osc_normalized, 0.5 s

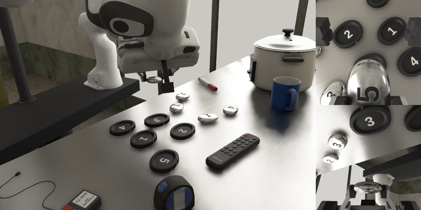R 656 -69 163, -42 42 -80, -70 -71 0, 64. L 608 -21 132, 42 -42 -81, -70 -71 0, 43. Camera 1041 -657 387, -50 76 -42, 84 53 -4

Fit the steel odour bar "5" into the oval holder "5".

[-0.069, 0.072, -0.071, -0.006, 0.011, -0.011, -0.60, -0.002, 0.003, 0.000, -0.005, -0.011, -0.006, 0.07]
